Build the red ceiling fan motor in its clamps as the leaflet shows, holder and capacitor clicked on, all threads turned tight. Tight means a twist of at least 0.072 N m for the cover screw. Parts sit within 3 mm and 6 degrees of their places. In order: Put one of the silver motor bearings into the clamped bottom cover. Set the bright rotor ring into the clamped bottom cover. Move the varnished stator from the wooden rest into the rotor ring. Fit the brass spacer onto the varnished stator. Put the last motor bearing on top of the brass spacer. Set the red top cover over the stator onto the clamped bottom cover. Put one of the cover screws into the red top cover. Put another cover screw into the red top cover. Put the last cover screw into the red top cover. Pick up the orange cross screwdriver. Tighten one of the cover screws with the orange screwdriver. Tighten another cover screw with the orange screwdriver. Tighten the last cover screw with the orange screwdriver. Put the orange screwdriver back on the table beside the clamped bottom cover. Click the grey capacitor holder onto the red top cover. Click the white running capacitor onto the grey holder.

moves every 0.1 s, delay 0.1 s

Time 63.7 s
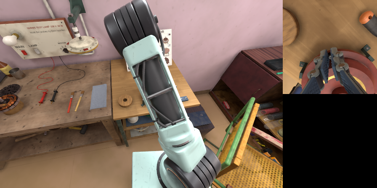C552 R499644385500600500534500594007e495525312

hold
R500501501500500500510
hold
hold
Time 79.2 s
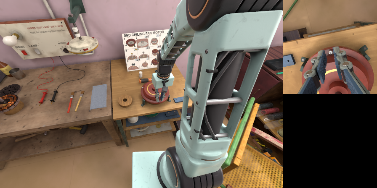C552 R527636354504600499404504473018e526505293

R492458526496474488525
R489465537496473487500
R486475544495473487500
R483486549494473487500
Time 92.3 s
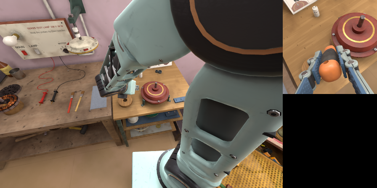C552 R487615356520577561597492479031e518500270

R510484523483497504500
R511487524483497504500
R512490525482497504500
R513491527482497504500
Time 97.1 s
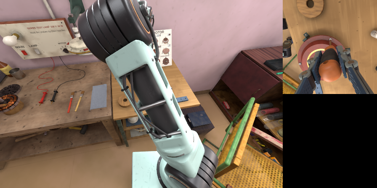C552 R500610384499600500461500592031e489519299

R500500499500440500500
R501499500500441500500
R501499500500440501500e515493502
R501500501500441501500
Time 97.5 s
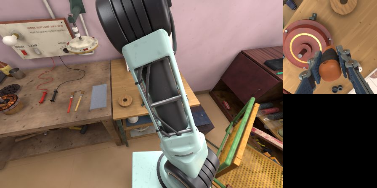C552 R501610384500600500404500528031e497516300

R501500501500441500500
R501500501500442500500
R501499501500442501500
R501500501500441501500e511498503
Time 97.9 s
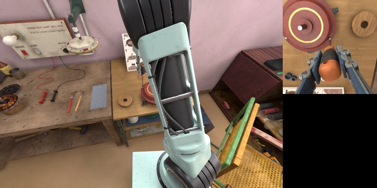C552 R501610384500600500417500444031e503513301

R500500501500441500500
R499500501500440500500
R500499501500441500500
R500500500500441501500
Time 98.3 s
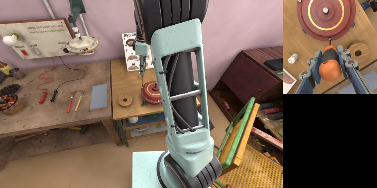C552 R501610385500600500492500400031e508512302

R499500500500441501500
R499500500500440500500e508499502
R499499501500441500500
R499500500500440501500
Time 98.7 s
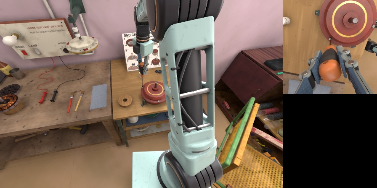C552 R501610385501600500572500430031e513511303

R500500500500445501500
R500505499500465500500
R499509500500491500500
R500508500500523500500
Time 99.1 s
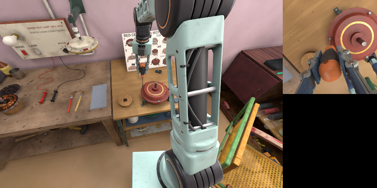C552 R500611385500600501599500487031e517511303

R501505500500547500500e488502500
R501505500499558500500e485503499
R500505500499560499500
R500505499500560499500
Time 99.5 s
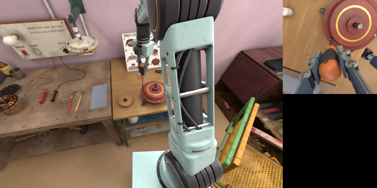C552 R501611386500600500569500428031e514512304

R500505498500561499500
R500505499500560500500
R500504499499560500500
R499504499499561500500e484504499
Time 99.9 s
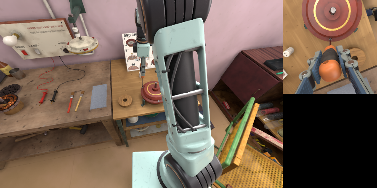C552 R501611385500600500489500401031e509512302

R499504499500561500500e482505498
R498504498500561499500
R498504499500560500500
R499504499500560500500
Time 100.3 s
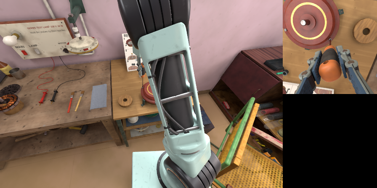C552 R501611385500600500415500447031e503514301

R499504499500560500500
R498504499500561500500e482507499
R498504500500561500500e479509499
R498504500500560500500
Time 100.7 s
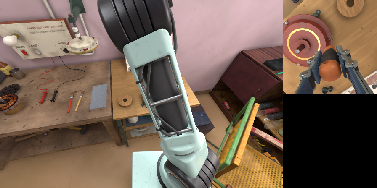C552 R501611384499600500405499532031e497516300

R498504500500560500500
R498504500500560500500
R498504501500560499500e478514500
R498504501500560499500e477516501
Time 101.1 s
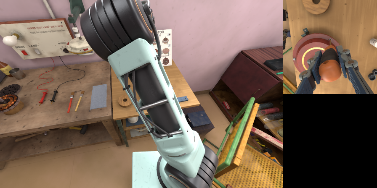C552 R501612384499600501464499593031e490519300

R498504501500557499500e479515501
R499504501500536500500
R499504500500514500500
hold
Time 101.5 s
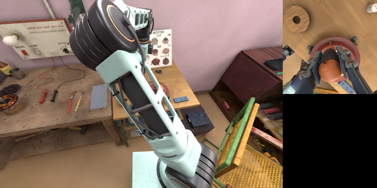C552 R500612385500600500527500596031e483524300

hold
R499498500
R499494500500497500500
R500494500500476500500
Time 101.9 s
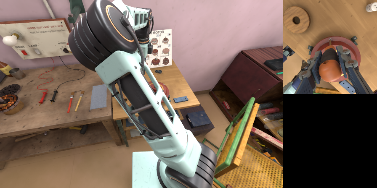C552 R500611384500600500527500596031e483524300

R501497499500453501500
R501499500500443501500e518488500
R501499499500441501500
R500500499500441500500
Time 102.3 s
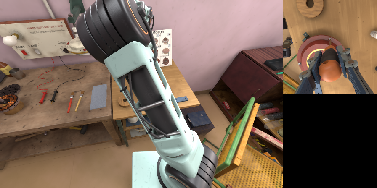C552 R500610384499600500461499592031e488520299

R501500499500442500500
R501500500500441501500e515493502
R501499500500441501500
R501500501500441500500
